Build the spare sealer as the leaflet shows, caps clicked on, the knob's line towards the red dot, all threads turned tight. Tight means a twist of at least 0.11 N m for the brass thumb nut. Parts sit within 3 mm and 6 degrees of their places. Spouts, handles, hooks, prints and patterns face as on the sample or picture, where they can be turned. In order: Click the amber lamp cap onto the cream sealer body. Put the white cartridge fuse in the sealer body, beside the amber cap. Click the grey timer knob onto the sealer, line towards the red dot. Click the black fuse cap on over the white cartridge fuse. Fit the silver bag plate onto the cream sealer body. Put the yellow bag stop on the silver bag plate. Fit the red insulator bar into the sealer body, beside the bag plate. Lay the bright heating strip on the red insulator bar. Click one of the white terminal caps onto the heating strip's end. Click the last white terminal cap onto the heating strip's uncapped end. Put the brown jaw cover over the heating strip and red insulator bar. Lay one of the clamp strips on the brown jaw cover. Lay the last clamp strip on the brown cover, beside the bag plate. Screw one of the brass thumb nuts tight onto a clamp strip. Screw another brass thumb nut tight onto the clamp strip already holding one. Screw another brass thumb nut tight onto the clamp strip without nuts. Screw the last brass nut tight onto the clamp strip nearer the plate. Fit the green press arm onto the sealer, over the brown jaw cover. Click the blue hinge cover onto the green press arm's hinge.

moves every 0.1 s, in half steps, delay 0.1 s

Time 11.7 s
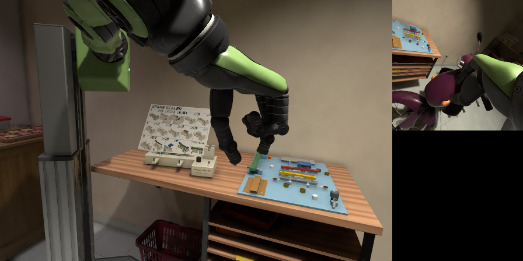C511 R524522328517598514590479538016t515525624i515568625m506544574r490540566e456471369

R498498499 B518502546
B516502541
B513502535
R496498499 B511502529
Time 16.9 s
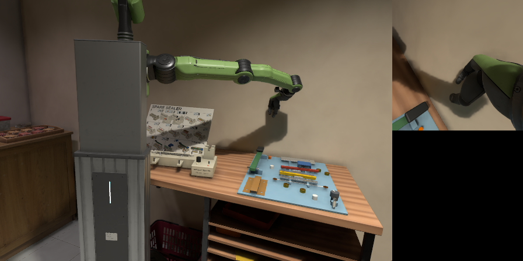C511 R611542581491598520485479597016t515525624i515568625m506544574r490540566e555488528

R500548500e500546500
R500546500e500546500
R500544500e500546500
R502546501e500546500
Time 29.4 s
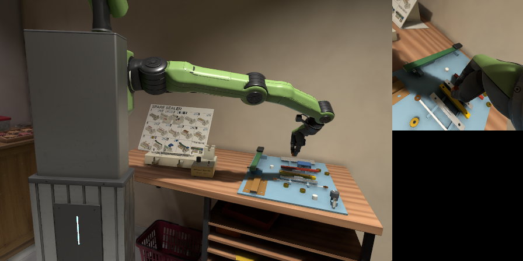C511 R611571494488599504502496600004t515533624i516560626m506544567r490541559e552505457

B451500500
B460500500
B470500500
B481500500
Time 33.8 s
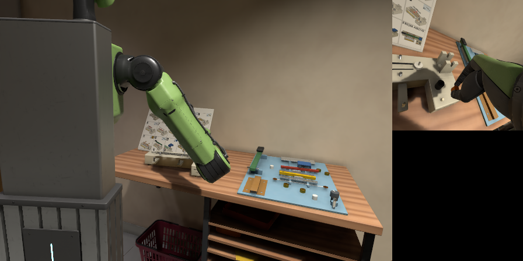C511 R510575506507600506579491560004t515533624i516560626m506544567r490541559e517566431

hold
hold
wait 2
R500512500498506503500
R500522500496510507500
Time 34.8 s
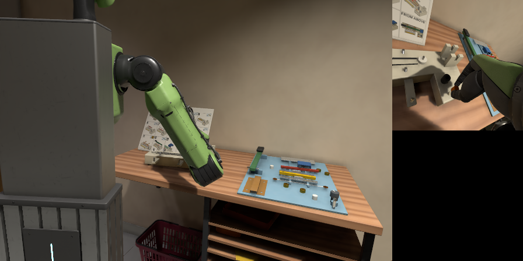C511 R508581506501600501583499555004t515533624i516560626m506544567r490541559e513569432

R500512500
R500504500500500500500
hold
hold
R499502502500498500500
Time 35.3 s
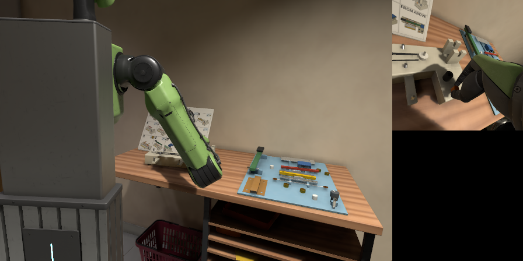C511 R508584505500600500583500555004t515533624i516560626m506544567r490541559e512569430

R499506502500496500500
R500510500500496500500
R498510499
R500510500500498500500
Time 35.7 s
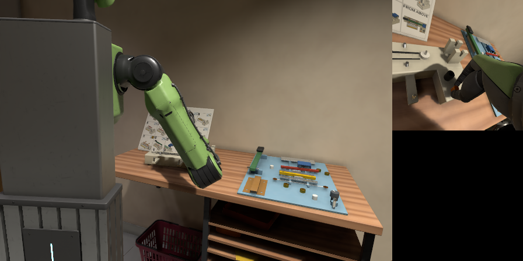C511 R508585506500600500582500557004t515533625i516559626m506544567r490541559e512569429

R500508500500496500500
R500506500
R500502500
hold
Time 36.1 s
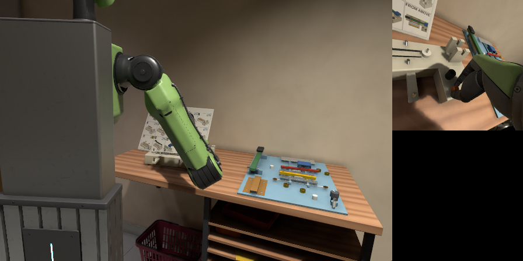C511 R508586506500600500581500558004t515533625i516559626m506544567r490541559e512569428

hold
Rt501503499i501496499
Rt500501500i500500501
Rt500499500i500502500
Rt500497500i500503500
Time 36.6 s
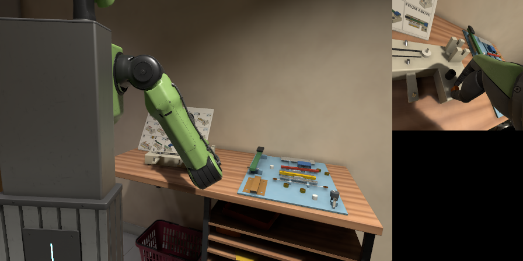C511 R508586506500600500581500558005t515532625i516560627m506544567r490541559e512569428

Rt500496500i499504499
hold
Rt500499500m500500502r500499502
Rt500501500m500500505r500499504
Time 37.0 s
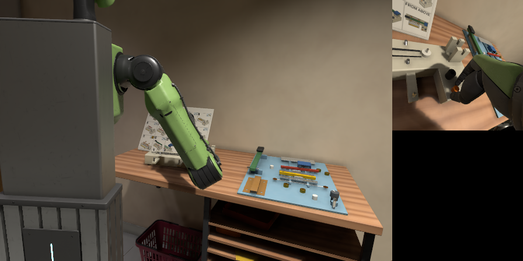C511 R508587506500600500581500558011t515528625i515564626m506544567r490541559e512569428

Rm500500505r500499505
Rm500500505r500500504
R500494500500502500500m500500502
R498484499m500500502r500500502
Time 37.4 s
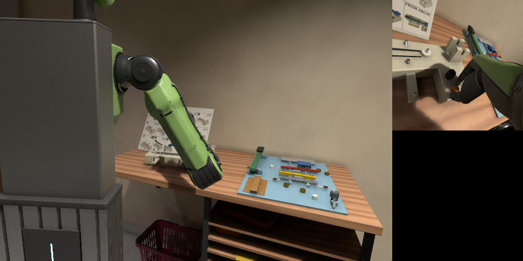C511 R508587506500600500581500558010t515529625i515565626m507544573r490540565e512569428

R498480499500502500500r500500501
R498488499500502500500
R501498498i500499500
hold
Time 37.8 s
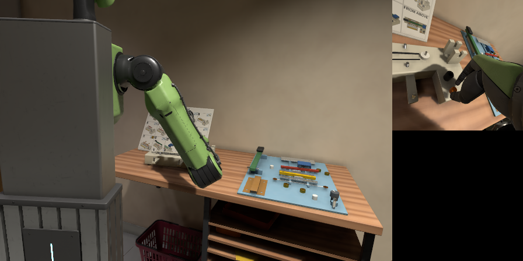C511 R508584505500600500582500557010t515529625i515565626m507544574r490540566e512569430

hold
Rt500506500i501493500
hold
R500498500t500506500i501493500
Rt500505498i501494498
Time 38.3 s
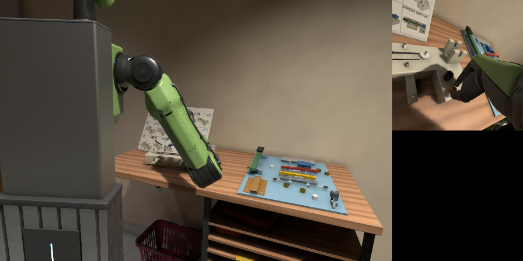C511 R508584505500600500582500557003t515533625i516559626m507544574r490540566e512569430

Rt501513496i502486495m500500498r500500498
Rt500501500i500501500m499500500r500500501
Rr500500501
Ri499504501r500500501
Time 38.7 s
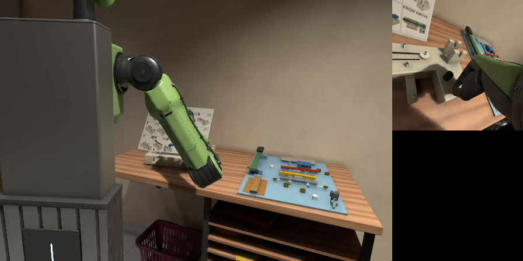C511 R508584505500600500582500557000t516540623i517552624m506544573r490540565e512569430

R500502500m500500501
R498508499500498500500
R499512497
R499514494500498500500
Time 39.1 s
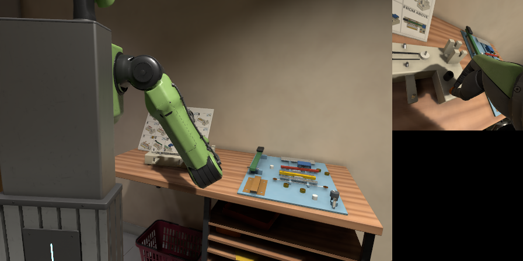C511 R508584505500600500582500557000t515538624i516556625m506544574r490540566e512569429

R502518494
R502522494497498501500t499499500
R503526492
R502530489
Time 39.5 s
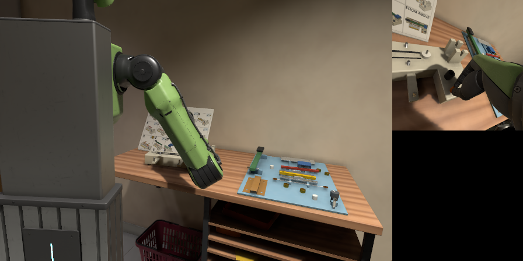C511 R508585505500600501581499559000t515539624i516557625m506544574r490540566e513569428

R504532491496500502500t500502500i501495499m500500499
R504532491t501508497i502488496m500500497r500500497
Rt501509497
Rt501506498i502489497m500500497r500500497
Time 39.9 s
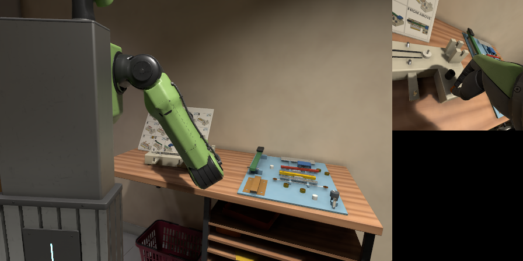C511 R507585505500600503580498560000t515541623i516558625m506544574r490540565e513568426

Rt501507498i502489497m500500497r500500497
R506528494t500505498i501490497r500500498
R506522499493504503500t500497500i500497499m500499501r500500501
R506512502493506503500t499489501i499505500m500499504r500500504
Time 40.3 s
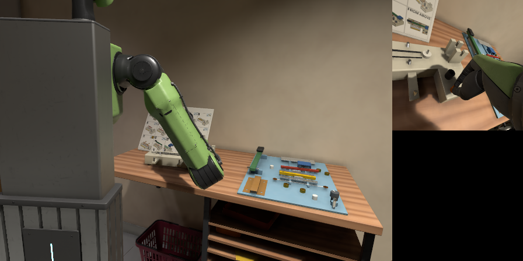C511 R507585505501600503580498559000t516541623i516558625m506544570r490540561e513568426

R505502503t500488501i499509500r500500504
R504498505497502501500t500488502i499510501m500500502
R501494503t500491501m500500501r500500501
Rt500497500i500502500
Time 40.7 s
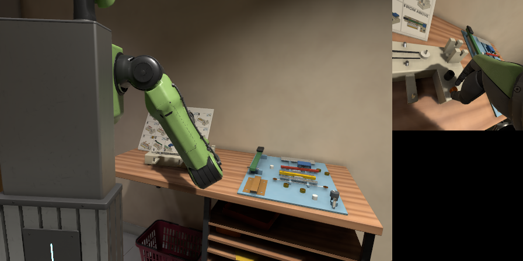C511 R508585506500600500582500557009t515530624i515564625m506543574r490540565e512569429

Rt500501500
R502502501
R502502501
hold
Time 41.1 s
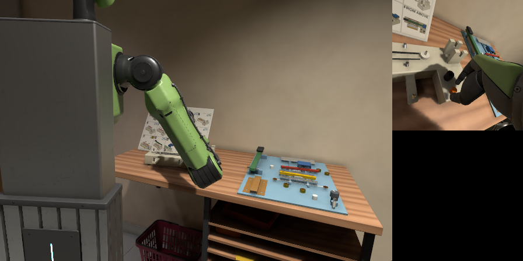C511 R508585506500600500582500557012t515527625i515566625m506543574r490540566e512569429

hold
R498508499500498500500t500506500i500496501
R497518498499496502500
Rt500506500i500495500
R498506499t500500499i501493500
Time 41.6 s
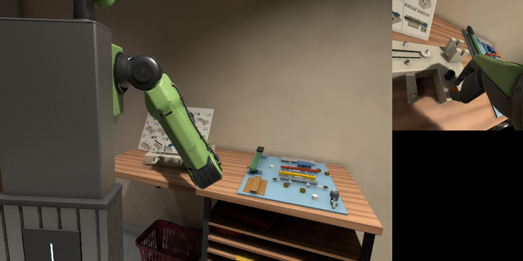C511 R508586506500600500581500558007t515531625i515564626m506543574r490540566e512569428

Rt500499500i501493500
Rt500504499i500497499
Rt500506499i500496498m500500498r500500498
R500500500m500500497r500500497
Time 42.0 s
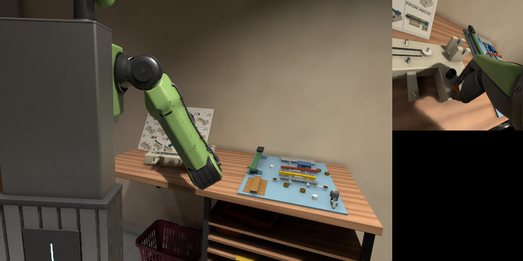C511 R508587505499600500581501559005t515532625i516560627m506543574r490540566e512569427

R500498500m500500497
R500496500t500504499m500500497r500501498
R500494500
R500494500
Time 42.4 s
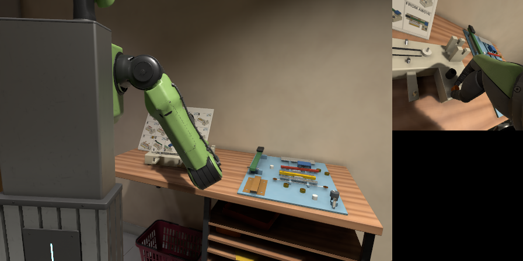C511 R508587505500600499581501558004t515533625i515560626m506544571r490541563e512569427

R500494500
R500496500500500500500
hold
hold
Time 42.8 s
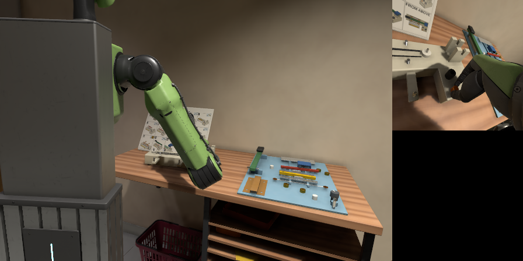C511 R508586505500600499581500558005t515532625i515560626m506544570r490541562e512569428

Rt500502499i500498499
Rt500501500i500501500
Rt500499500i500502500
Rt500497500i500503500
Rt500496500i499504500
Ri499505500m500500501r500500501
Ri499503500m500500502r500499502
Ri500501500m500500502r500499503
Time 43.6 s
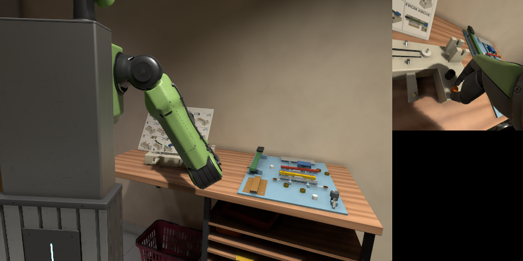C511 R508586505500600500581500558011t515528625i515564626m506544570r490541562e512569428

Rm500500502
Rm500500502r500500502
Rm500500502
hold
Rt500501500
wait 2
R502478501501502498500t500499500i500501500
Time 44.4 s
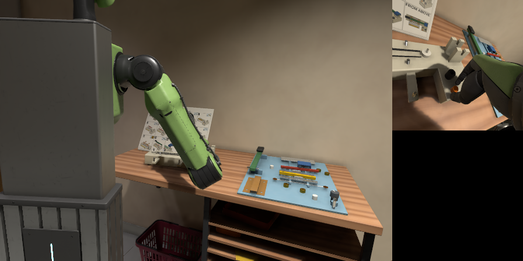C511 R508586505500600499581500558011t515528625i515565626m506544574r490540566e512569428

R511458502500504493500
R541458507499510487500
R575472513499520483500
R598484519499528483500
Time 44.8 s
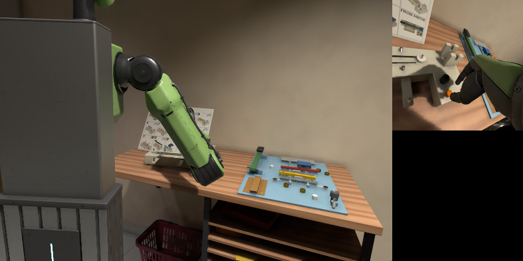C511 R511580506505600499583497556012t515527625i515566626m506544574r490540566e515567432

R603490525498532484500
R603496532498536489500
R603500536497538493500
R603500539495538497500
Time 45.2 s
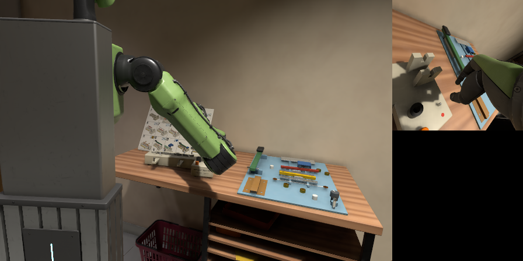C511 R532578511514599496593488536013t515527625i515566626m506544574r490540566e524560438

R605500538494538501500
R605496533496538502500
R606496529499534502500
R606500529502528504500
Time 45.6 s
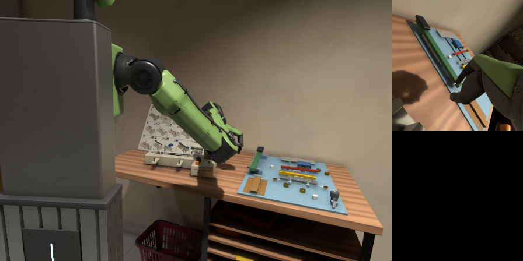C511 R553578518512599488599489510013t515527625i515566626m506544574r490540566e527555451

R604506530504524505500
R605512533508520505500
R603514532511516505500
R597516528513514506500
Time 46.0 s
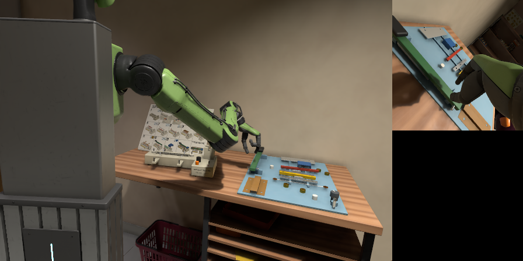C511 R575579525505599489599493491013t515527625i515566626m506544574r490540566e528548462

R588514522514510504500
R569512515514508504500
R552508508511506502500
R528504504507502500500
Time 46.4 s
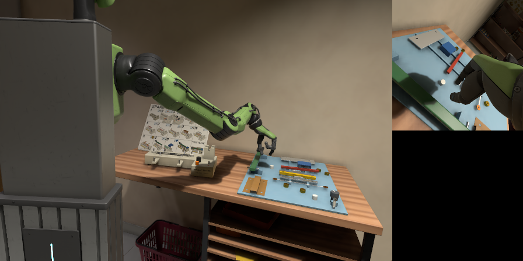C511 R593582529500600497598499482013t515527625i515566626m506544574r490540566e530539471

hold
hold
hold
hold
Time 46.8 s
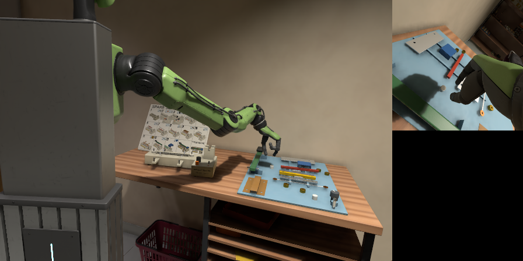C511 R597582530500600500598500481013t515527625i515566626m506544574r490540566e530537473

B500500499
B498500491
B494500477
R502500497 B490500459
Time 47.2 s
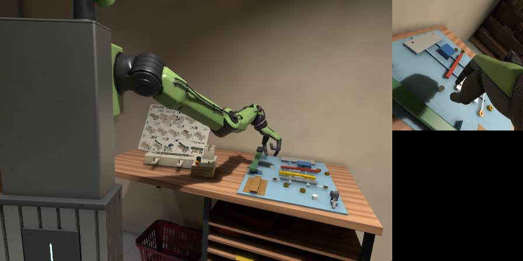C511 R598582527500600500598500479013t515527625i515566626m506544574r490540566e530538471

B486501445
R503498495 B483501434
B482501429
R498498499 B482501428
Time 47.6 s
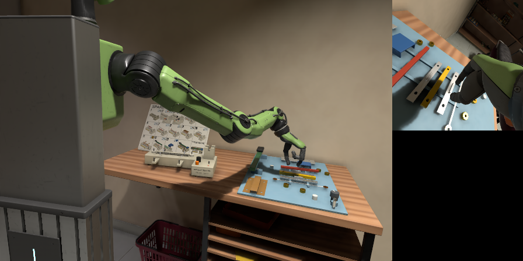C511 R613583491500600500593500464013t515527625i515566626m506544574r490540566e537537450

R498500499500500500500 B483501432
B484501440
R499500502 B488501452
R498498503 B492500467
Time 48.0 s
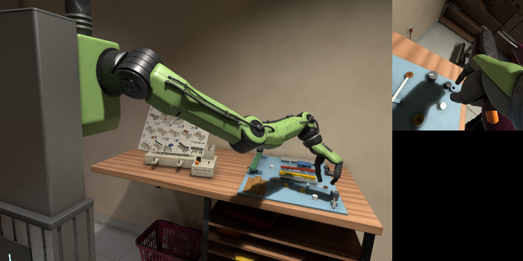C511 R623583447500600500585500447013t515527625i515566626m506544574r490540566e540537420

R498500506 B496500484
R497500508
R497500505
hold
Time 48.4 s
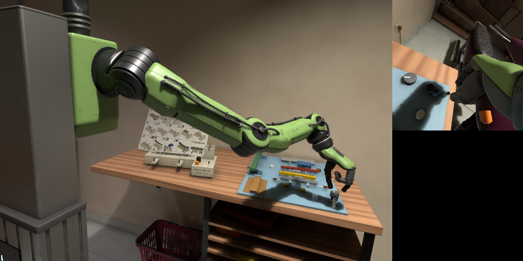C511 R624582437500600500582500443013t515527625i515566626m506544574r490540566e540537411

hold
hold
R500516500498496499500
R501534498498492499500
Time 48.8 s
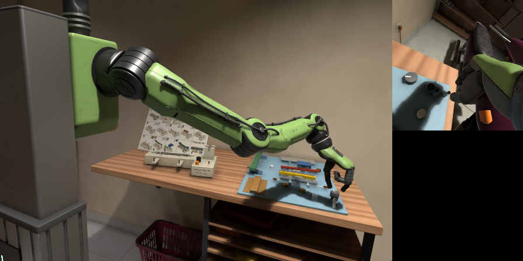C511 R624582437500600500582500443013t515527625i515566626m506544574r490540566e540538411

R501544498499492502500
R501542498500494500500
R500534500
R499526497
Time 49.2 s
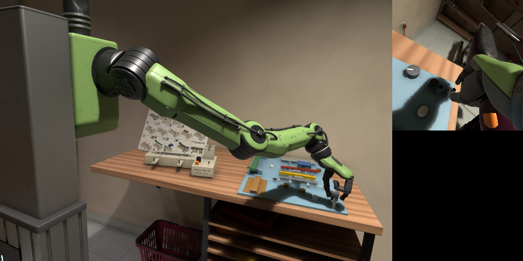C511 R624591437500600499585500448013t515527625i515566626m506544574r490540566e539539411

R500512500502500501500
hold
hold
R500500500
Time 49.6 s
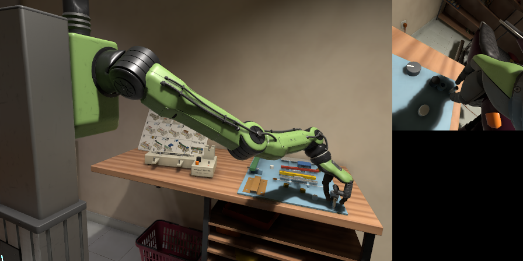C511 R624594437500600500585500448013t515527625i515566626m506544574r490540566e538540412

hold
Rt500506500i500495500
Rt500507500i500494500
Ri500493500
Rt500506500i501493500
Rt500506500i501493500
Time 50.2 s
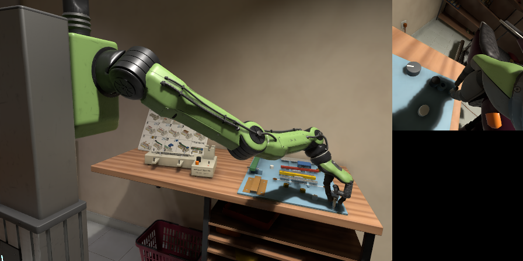C511 R624594437500600500585500448004t515533625i515561626m506544574r490540566e538540412

Rt500506500i501493500
Rt501504498i501495498
Rt501508496i501491496m500500498r500500498
Rt501511495i502489495m500500497r500500497
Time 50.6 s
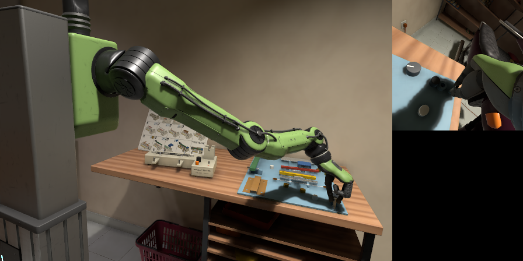C511 R624594437500600500585500448000t515536626i516557627m506544574r490540566e538540412

Rm500500497
Rt501511497m500500497r500500497
Rm500500497r500500497
Rm500500497
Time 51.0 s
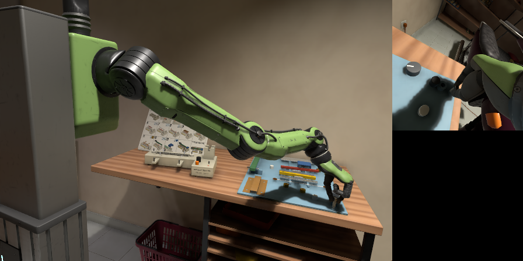C511 R624594437500600500585500448000t515536624i516556626m506544571r490540563e538540412

R499496502m500500497r500500497
R498476503498500499500
R492456512496496499500m500500497r500501497
R470450535493488500500
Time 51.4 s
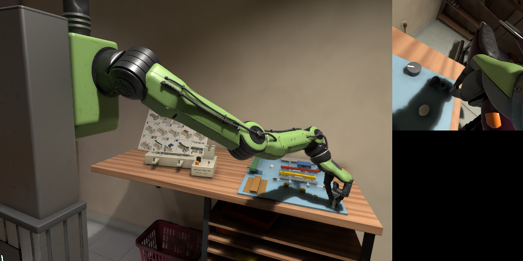C511 R624592437500600500585500448000t515536624i516556626m506544567r490541559e538540412

R444454559493480500500m500500497r500501498
R427462574494474501500
R422464575497472501500
R418464573497470501500t502511497m500501499r500501499
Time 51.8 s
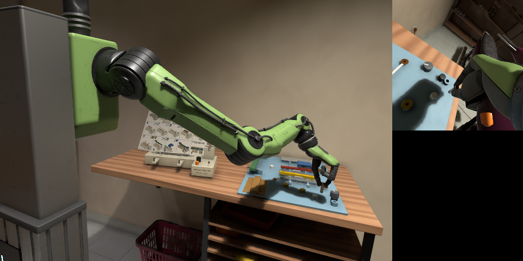C511 R615583447501600495591498459000t515537624i516556626m506544564r490542557e536544410

R418464570500470500500
R416464569503470499500
R414464568503468499500
R418464563503468499500
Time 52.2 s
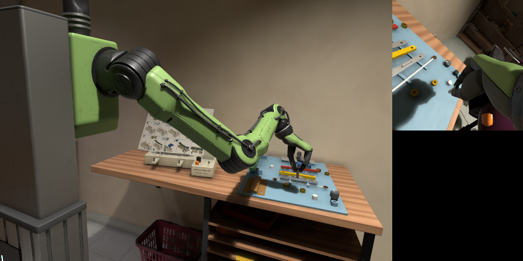C511 R598575462503600495598497479000t515537625i516556626m507545563r490543556e532550410

R424468558503472502500
R436474546503476502500
R453480536504482501500
R472490520503490499500
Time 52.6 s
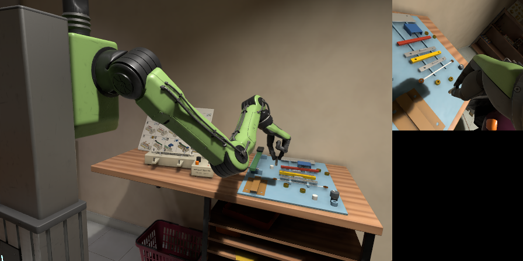C511 R583568473503600498600497500000t515537625i516556626m507545563r490543556e527554414

hold
hold
hold
hold
hold
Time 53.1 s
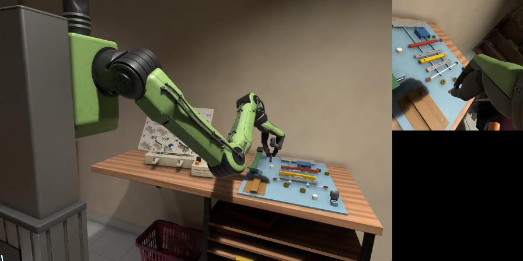C511 R579567476504600500600496504000t515537625i516556626m507545563r490543556e526555415

B499500503
B495500512
B489500527
R497498501 B482499542
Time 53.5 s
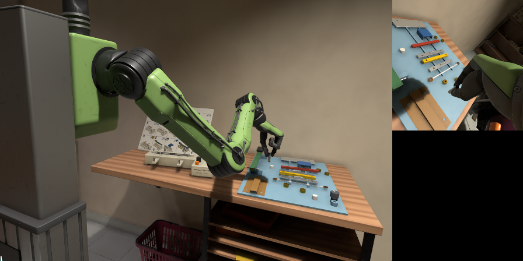C511 R577567478503600500600497506000t515537625i516556626m507545563r490543556e526555416

R497498501500500500500 B477499554
R497498501 B473499562
B470498569
B468498576
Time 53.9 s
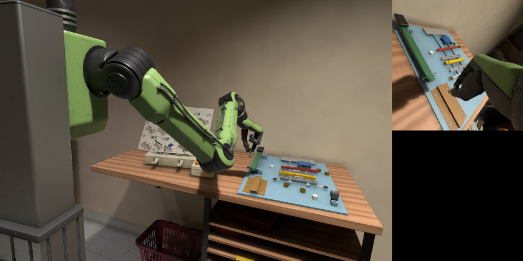C511 R559567493503600500598497522000t515537625i516556626m507545563r490543556e519555423

R497498501500498500500 B467498579
B467498576
B469498574
B472498568
